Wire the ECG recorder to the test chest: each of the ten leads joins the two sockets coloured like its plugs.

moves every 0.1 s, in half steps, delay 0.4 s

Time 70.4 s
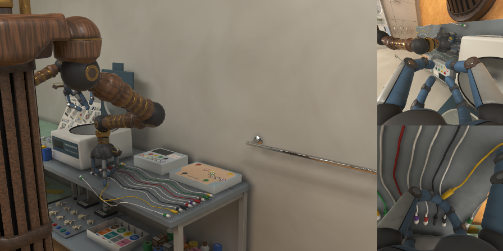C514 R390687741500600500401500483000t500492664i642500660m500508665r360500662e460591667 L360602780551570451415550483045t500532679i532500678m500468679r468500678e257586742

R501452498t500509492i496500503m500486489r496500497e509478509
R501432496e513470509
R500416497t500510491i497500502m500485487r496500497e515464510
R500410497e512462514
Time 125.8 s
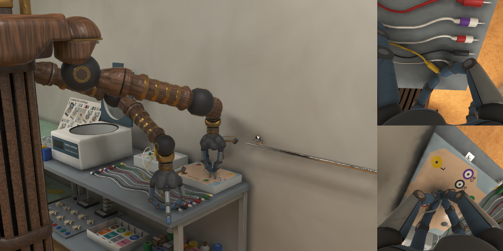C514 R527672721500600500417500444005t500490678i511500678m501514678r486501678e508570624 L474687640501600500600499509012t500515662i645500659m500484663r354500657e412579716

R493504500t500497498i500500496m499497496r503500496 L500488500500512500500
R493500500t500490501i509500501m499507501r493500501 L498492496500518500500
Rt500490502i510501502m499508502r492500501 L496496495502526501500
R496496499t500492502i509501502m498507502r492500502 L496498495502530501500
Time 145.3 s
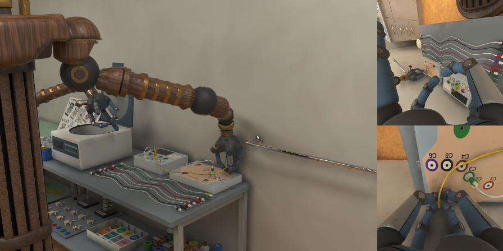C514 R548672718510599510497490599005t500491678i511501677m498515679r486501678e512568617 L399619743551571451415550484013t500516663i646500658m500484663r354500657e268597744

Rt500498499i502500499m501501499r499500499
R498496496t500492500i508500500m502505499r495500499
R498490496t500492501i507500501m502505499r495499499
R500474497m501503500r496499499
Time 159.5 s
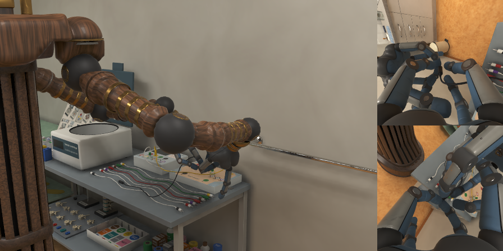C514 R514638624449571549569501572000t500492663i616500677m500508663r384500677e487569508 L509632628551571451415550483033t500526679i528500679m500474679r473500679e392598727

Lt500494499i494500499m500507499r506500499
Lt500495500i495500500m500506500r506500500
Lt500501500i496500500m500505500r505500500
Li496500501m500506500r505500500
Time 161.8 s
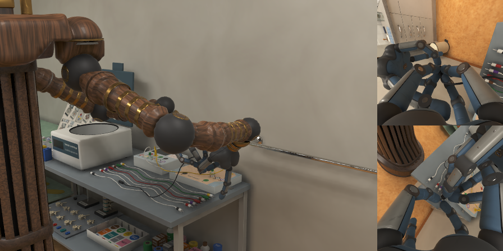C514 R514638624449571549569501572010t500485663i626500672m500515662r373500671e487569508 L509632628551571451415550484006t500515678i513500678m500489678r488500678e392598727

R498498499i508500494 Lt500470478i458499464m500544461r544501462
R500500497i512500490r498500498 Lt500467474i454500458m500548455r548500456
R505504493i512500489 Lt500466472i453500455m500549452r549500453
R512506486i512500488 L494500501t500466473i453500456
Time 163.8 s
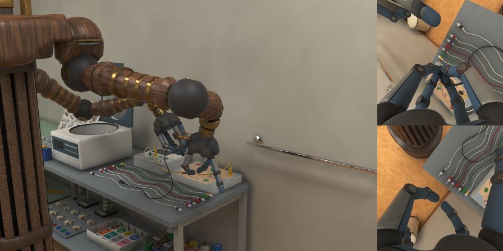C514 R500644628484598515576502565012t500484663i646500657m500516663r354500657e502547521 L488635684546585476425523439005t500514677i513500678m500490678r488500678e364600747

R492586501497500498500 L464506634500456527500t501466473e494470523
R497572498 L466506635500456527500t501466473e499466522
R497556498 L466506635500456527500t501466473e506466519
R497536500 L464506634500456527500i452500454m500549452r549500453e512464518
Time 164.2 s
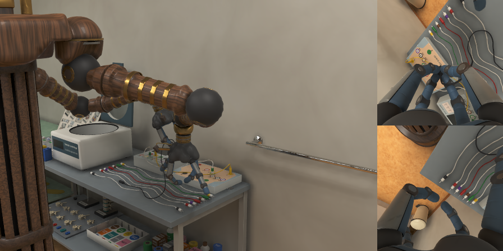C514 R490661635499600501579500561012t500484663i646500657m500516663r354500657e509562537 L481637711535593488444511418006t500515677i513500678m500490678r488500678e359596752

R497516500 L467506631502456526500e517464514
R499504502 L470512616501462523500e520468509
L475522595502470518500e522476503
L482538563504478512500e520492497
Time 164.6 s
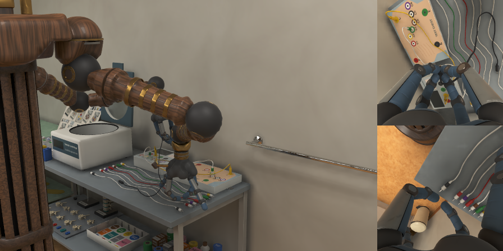C514 R490676634499600500579501561012t500484663i646500657m500516663r354500657e508569539 L473639741518598496472501404005t500514677i513500678m500490678r488500678e359590757

L490552535503488507500e514506490
L495558514502496504500e512516486
L498554503t500467474i454500456m500548454r548500455e506518487
L498538499t500470478i457500462m500545460r544500461
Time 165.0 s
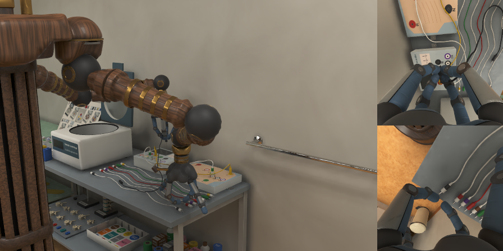C514 R490678635499600500579501561012t500484663i646500657m500516663r354500657e507570539 L467643765503600499499499400005t500514677i513500678m500490678r488500678e361585758

L496520499501500498500t500475483i463500471m500539469r539500470
Li464500471m500538469r538500470
hold
L498498499
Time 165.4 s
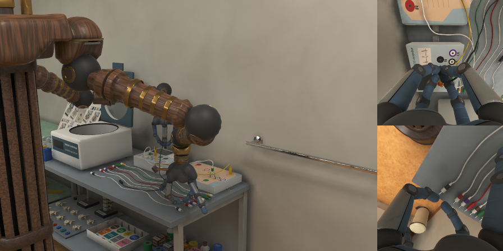C514 R490678635499600500579501561012t500484663i646500657m500516663r354500657e507570539 L466655768499600499502499400005t500514677i513500678m500490678r488500678e362589756

R498498499
hold
hold
R500500500
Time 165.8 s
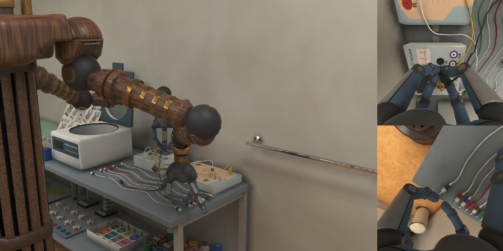C514 R490677635499600500579501561012t500484663i646500657m500516663r354500657e507570539 L466657768500600500502500400006t500515678i513500678m500489678r488500678e362590755

R502506501 L496500499
R502516501 L497506500
R500526500 L498512499
R498534499 L498518499
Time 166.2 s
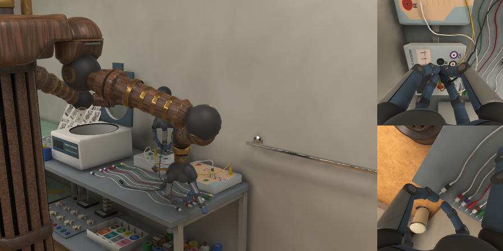C514 R490678635499600500579501561012t500484663i646500657m500516663r354500657e507570539 L466657768500600500502500400006t500515678i513500678m500489678r488500678e362590755

R498534499 L496520499
R497526500 L496522499
R497516500 L497522500
L498522499
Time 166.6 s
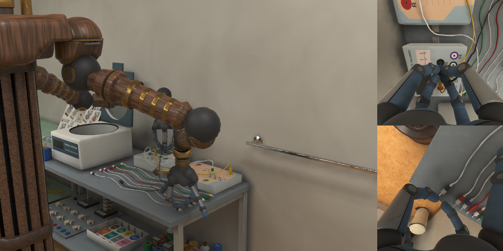C514 R491683635499600500579501561012t500484663i646500657m500516663r354500657e507573540 L466660768500600500502500400006t500515678i513500678m500489678r488500678e362591755

R498500499 L497522498
L496526499t500472480i460500466m500542464r542500465
L497526500t500469477i456500461m500546459r546500459e506502495
L498530499t500466473i453500455m500549452r549500453
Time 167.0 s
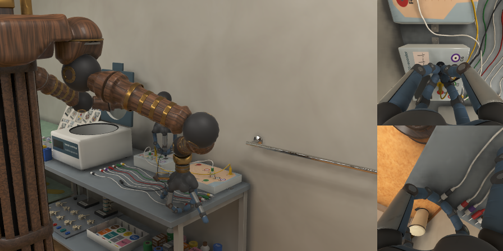C514 R491688635499600500579501561012t500484663i646500657m500516663r354500657e506576540 L466664768500600500502500400006t500515677i513500678m500489678r488500678e362593753

L498532499
L496528499
L496528499m500549453
hold
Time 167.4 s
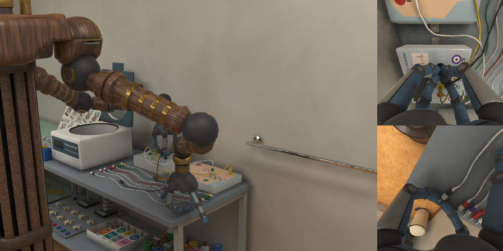C514 R491688635499600500579501561012t500484663i646500657m500516663r354500657e506576540 L466667768500600500502500400005t500514677i513500678m500490678r488500678e362593753

hold
hold
hold
R500498503
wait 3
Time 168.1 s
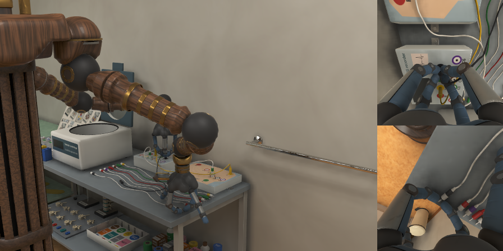C514 R491688635499600500579501561012t500484663i646500657m500516663r354500657e506576541 L466667768501600500502500400005t500514677i513500678m500490678r488500678e363593753

Rt500505500m500495500 L496520499t500482488i473500481m500529480r528500480
L496510499t500499500i499500500m500501500r501500500
Rt500505500m500495500 L496506499t500501500i501500500m500499500r499500500
Rt500505500m500495500 L497502498t500501500m500499500r499499500
Rt500505500m500495500 L497500498t500501499i501500499m500499499r499500499
Rt500500499m500499499 L497496498t500502499i502500499m500498499r498500499
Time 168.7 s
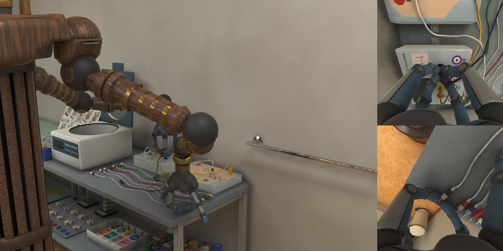C514 R491688635499600500579501561008t500487663i646500657m500514663r354500657e506576541 L466667768500600500502500400006t500515677i513500678m500490678r488500678e363593753

Rt500502497i497500502m500495496r503500502 L496492499t500509500i510500500m500487500r489500500
R497496500t500503497i495500504m500495495r505500504 L496484499t500515501i517500500m500479500r483500500
R497488500t500505498i494500505m500494496r506500505 L497464500m500483501
R497476500t500505497i495500504m500493495r505500504 L497442500t500505501i509500501r491500501e505474513
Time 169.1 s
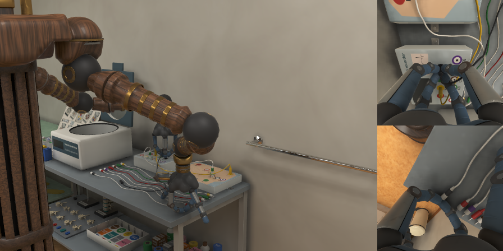C514 R491688635499600500579501561000t500492663i646500657m500509664r354500657e506576540 L466667768500600500502500400012t500518678i516500678m500487679r485500679e362593753

R498460499t500505496i493500505m500492494r507500505 L497420500i503500501m500497501e506464519
R500444497503500502500t500505496i492500506m500491493r508500506 L497410498e507464517
R506426492512498511500t500506495i493500505m500490492r507500505 L498416489500504497500e505472513
R513412485521496519500i493500505m500489492r507500505 L498430474501508496500t500501500e502478511
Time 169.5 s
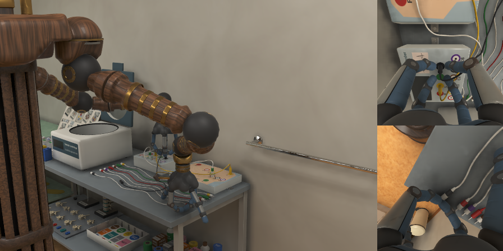C514 R491686635499600500579501561000t500492663i641500662m500509663r359500662e506574540 L466662768500600500502500400044t500532678i531500678m500469678r470500678e362591755

R519408477531492529500t500507494i493500505m500488491r507500505 L502450448500516490500
R524408473539490535500 L504464425499526484500
R530408472544492538500t500508494i497500501m500487490r503500501e427498402 L506472404500534483500
R534410473544492541500t500508493i500500499m500486489r500500499e425538425 L508470391501538478500
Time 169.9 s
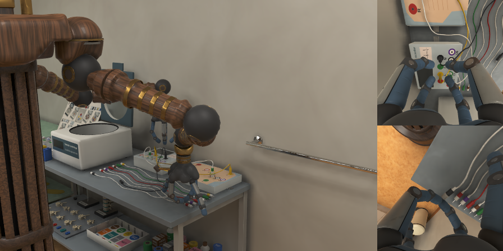C514 R492672634494600506578501562000t500493663i632500668m500509663r368500668e504565530 L466644766502600500500500400045t500532679i532500679m500467679r468500679e361585758

R530422475542490537500t500509492i502500499m500486488r498500499 L509472379500542476500
R523434482537492531500m500485488 L508470374498546474500e490524490
R515452489526494523500t500510492m500484487 L509468369497548473500e495520489
R506474495514496512500 L509466369498546472500e500522486
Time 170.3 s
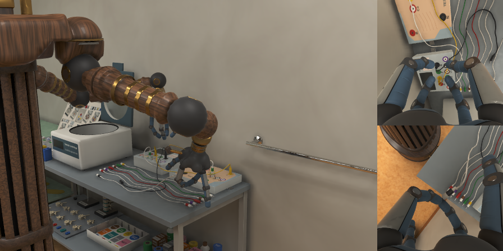C514 R498649628464587535573502569000t500493663i626500672m500508663r374500672e489563508 L469635745516599499476503403046t500533679i532500679m500467679r468500679e356589758

Rt500511491i499500501m500483486r501500500 L512466369500546473500e507522483
R498498499502500501500t500511490i498500501m500482484 L512466369500548473500e515518482
Rt500512490i499500500r502500501 L510468368498548472500e518516481
R497498500t500512489i499500500m500481483r502500501 L510468368498546472500e523514482
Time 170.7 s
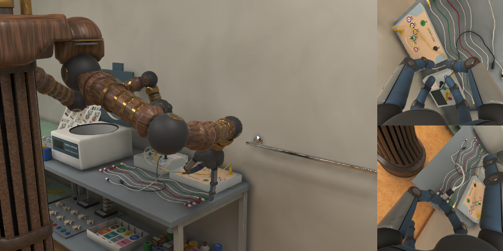C514 R501639626450572548569500572000t500493663i629500671m500508663r372500671e483570504 L472628720532594492449510415046t500533679i532500679m500467679r468500679e354594755

Ri498500501m500480482 L512466369500546473500
Rt500513488r502500501 L510466370500548473500
Ri497500502m500479481r502500501 L512468372497548473500
Rt500514487i497500501m500478480r503500502 L513470374497544473500e542504476
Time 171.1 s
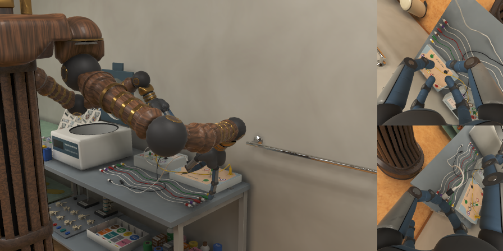C514 R502638625449571549569500572000t500493663i627500672m500508663r373500671e483570504 L475621691545586479426524438046t500533679i532500679m500467679r468500679e358597752

L517482389499538477500e543500474
Rt500515487i498500501m500477479r503500501 L521500407500530483500e541506470
Rt500515486i498500501m500476478r502500501 L529522425499518487500e536514467
L537544440497508493500e533518464
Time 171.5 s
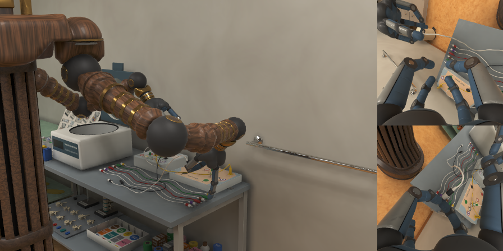C514 R502638626449571549569500572000t500493663i624500673m500508663r376500673e483570504 L479614661551577461415540466046t500533679i532500679m500467679r468500679e367599747

Rt500516485i497500501m500475476r502500501 L542556454
L543562459500500497500
Rt500517484i498500502m500474475r503500502 L538558463
Ri498500501m500474474r503500501 L532548469
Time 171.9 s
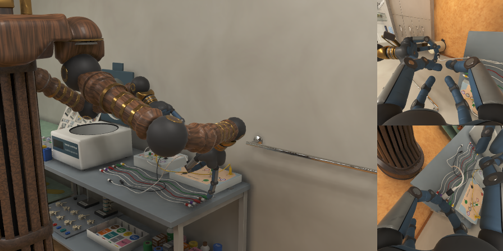C514 R502638626449571549569500572000t500493663i621500674m500508663r379500674e483570504 L485615642551571452415550483046t500533679i532500679m500467679r468500679e376600740

L522534479
Rt500518483i497500501m500473473r502500501 L511518491500498500500
R497498500 L503506500
L499502502
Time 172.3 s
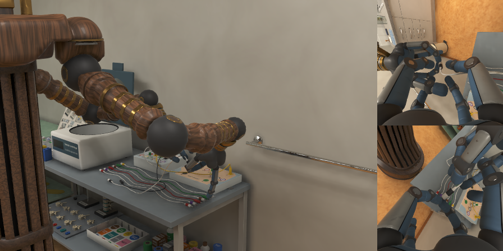C514 R502638626449571549569500572000t500493663i619500675m500508663r381500676e483570504 L494627632551570451415550484046t500533679i532500679m500467679r468500679e381604731

hold
hold
hold
hold
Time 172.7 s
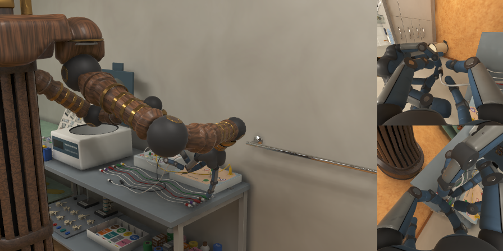C514 R502638626449571549569500572000t500493663i616500676m500508663r383500677e483570504 L497631630551570451415550483046t500533679i532500679m500467679r468500679e382605730

hold
R496498499
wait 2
Lt500499500m500501500r501500500
Lt500495500i495500500m500506500r505500500
L497496500t500495500
L494494501t500495500i495500500m500506500r505500500
Lt500495500i495500500m500506500r506500500
L496496502t500495500i495500500m500506500r505500500
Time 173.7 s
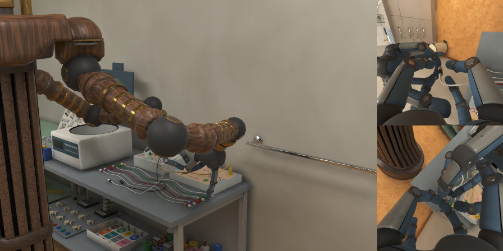C514 R501638626449571549569500572000t500493663i616500677m500508663r384500677e483570504 L497631630552570451415550483045t500532679i532500679m500468679r469500679e382605730

L496498502t500495500i495500500m500506500r506500500
Lt500495500i495500500m500506500r506500500
Lt500495500i495500500m500507500r506500500
Lt500495500i495500500m500507499r506500499
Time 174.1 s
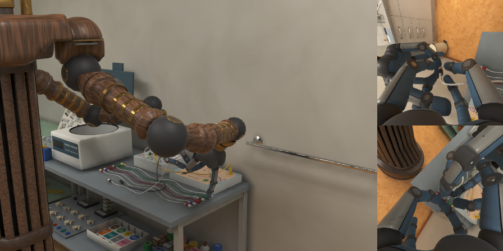C514 R501638626449571549569500572000t500493663i616500677m500508663r384500677e483570504 L496631630552570451415550483030t500525679i526500679m500475680r475500679e382605730

Lt500495500i494500500m500507499r506500499
Lt500495500i494500500m500507500r506500500
Lt500499500i494500500m500501500r501500500
R496498499 Li494500499r500500499
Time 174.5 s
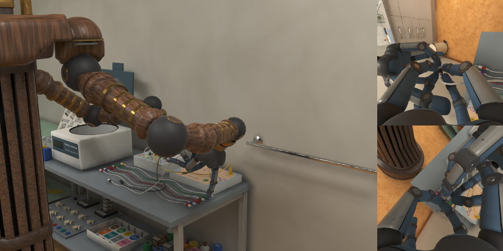C514 R501638626449571549569500572000t500493663i616500677m500508663r384500677e483570504 L496631630552570451415550483016t500519679i520500679m500483680r482500679e382605730

Lt500491495i489500493m500514492r512500493
Lt500477486i471500479m500533478r532500479
Lt500470480i462500469m500541468r541500469
Li463500471m500540469r539500470
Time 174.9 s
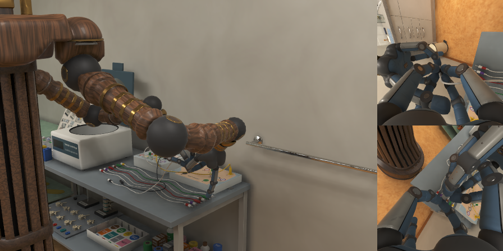C514 R501638625449571549569500572000t500493663i616500677m500508663r384500677e483570504 L496631630551570451415550483011t500516680i514500680m500486680r485500679e382605730

hold
Lt500472481r538501471
hold
Rt500513488m500479481r501500500
Rt500505496m500492494
Rt500499500m500501500r499500500
Rt500498500r499500500
Rt500498500m500502500
Rt500497500m500503500
Rt500494500i505500498m500506500r495500497
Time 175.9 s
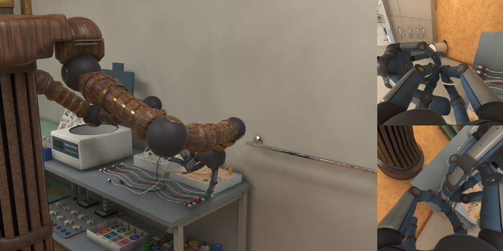C514 R501638625449571549569500572000t500493663i616500677m500509663r384500677e482570504 L496631630551570451415550483006t500514679i513500678m500489679r487499678e382605730

Rt500494500i517500491m500506500r483500490
Ri520500488m500504500r483500490
Ri519500488r484500490
Ri513500490r487500491
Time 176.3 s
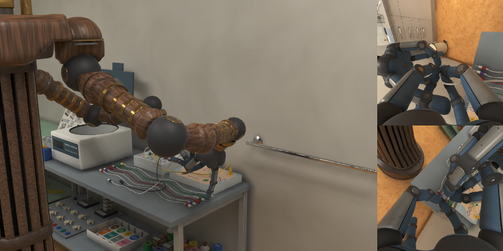C514 R501638625449571549569500572004t500488663i617500676m500512663r382500676e482570504 L496631631552570451415550483006t500514679i513500678m500489679r487499678e382605730

Ri509500493r489500492
R497498500i509500492r493500494
R498500499i507500493
R500502497i507500493r498500498 Lt500470479i461500468m499541467r540502469
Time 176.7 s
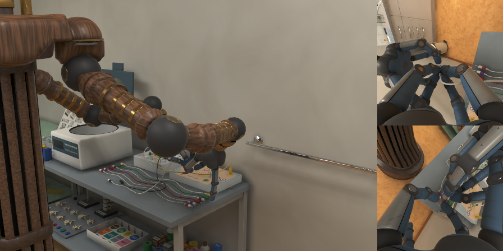C514 R501638625449571549569500572012t500484663i640500663m500516663r362500664e482570504 L496631630552570451415550483006t500514679i513500678m500489679r487499678e382605730

R506506492i505500495r496500496 Lt500467475i457500462m499545461r544502463
R513506485 L493500503t500471480i462500470m499540469r538502470
R522496476i502500498 L482498515t500472480i463500471m500539470r538502471e489498512
R529482469i501500500r495500496 L470498528500498500500e475500522
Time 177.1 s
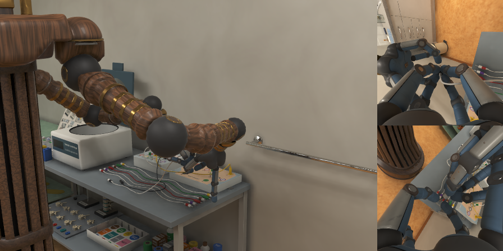C514 R502639625449571549569500572012t500484663i643500660m500516663r358500661e482570504 L496631631551571451415550483006t500514679i513500678m500489679r487499678e382605730

R534472463i500500501 L458498553500492503500e456508528
R534470463r497500497 L449502576499486509500e444512531
R523474482502496497500 L453502599498476516500t500470479i461500468m499541467r540502468e443508533
R503478507506492495500 L458506615499464522500t500467475i457500463m499545461r544502463e449502530
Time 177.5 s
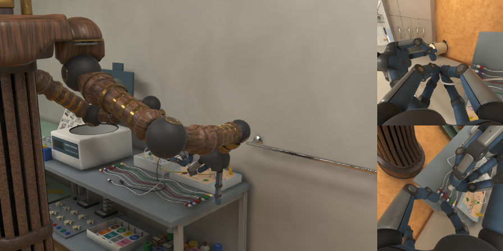C514 R507638620449571549569500572012t500484663i647500656m500516663r356500660e482570503 L493631634552571452415550482006t500514679i513500678m500489679r487499679e378606733

R476478544512482489500 L462508627500458527500t500464471i454500457m499549455r548502457e455496529
R453476577518472481500e524516529 L464508634499454529500t500463470i452500454m500550452r549502454e462492527
R437472603524466476500e531522539 L467508638501452530500e469488527
R431470613528462474500e534526549 L467508638501450530500e477482526
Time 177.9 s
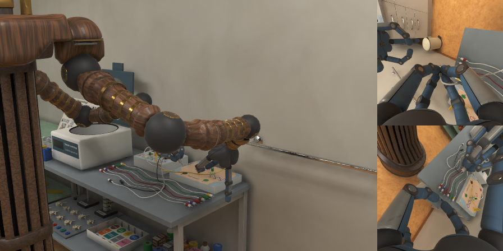C514 R512633616449571549567497574012t500484663i645500659m500516663r354500657e482567502 L483632655552575461415541466006t500514679i513500678m500489679r487499678e364608740

R429468614528462474500e540528558 L468508636501450530500e482478526
R431468608528464474500e541526563 L468508636501452530500e487476525
R440472592525468478500e536522560 L465506637501452530500e492474526
R454478573520476482500e531518553 L467506638501450530500e494472525
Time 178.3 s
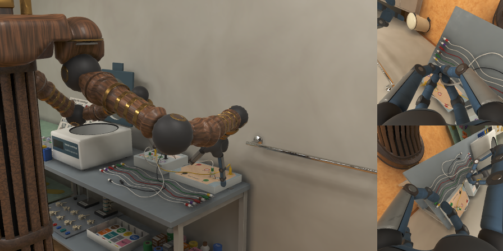C514 R500627637448571548544474586012t500484663i645500659m500516663r353500657e488571510 L476634684546586477426523437005t500513678i512500678m500489679r488499678e355607746

R471486545512486489500e519512535 L467508638501450530500e501470523
R485492521508494496500e509508519 L468508636501452530500e506466523
L468506636501452530500e509464521
L469508635499452529500e513462519
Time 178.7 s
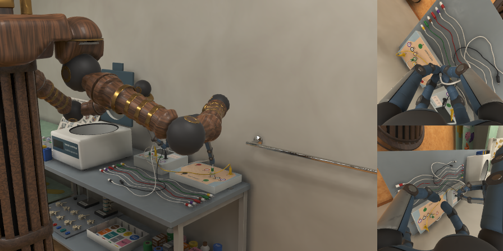C514 R488622658449571548516453587012t500484663i645500659m500516663r353500657e496575523 L468637715532594491449509414005t500513678i512500678m500489679r488499678e351602751

L472514620502456526500e516466516
L476524600502464521500m500551451r550501453e518476510
L482540568502476514500e514492500
L490554539501486508500e507506493
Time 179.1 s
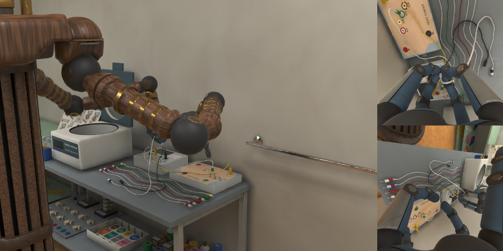C514 R486621660449571549513450586012t500484663i645500659m500516663r353500657e497576524 L461639745512599498482500402005t500513678i512500678m500489679r488499678e351595756

R496498499 L494558515
L496552502t500466474i455500460m500548457r546501459
L497536498t500467475i456500461m500547458r546501460
L497518500t500471480i462500469m500542466r540501468
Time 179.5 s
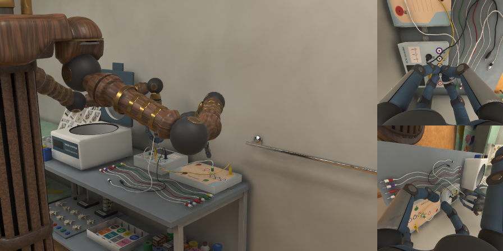C514 R486621660449570549513450586012t500484663i645500659m500516663r353500657e497576524 L457648761500600499502499400005t500513678i512500678m500489679r488499678e353594756

L497506500t500473481i463500471m500540468r538501470
hold
hold
hold
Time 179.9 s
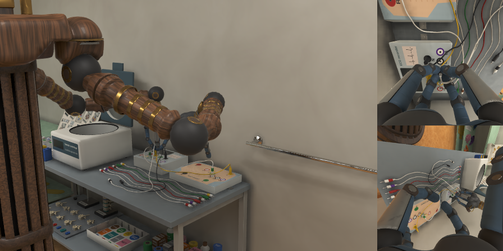C514 R486621660449570549513450586012t500484663i645500659m500516663r353500657e497576524 L457657761500600500502500400006t500514679i513500678m500489679r488499678e353597754

hold
L498500499
L498506499
L497512498
L497516498
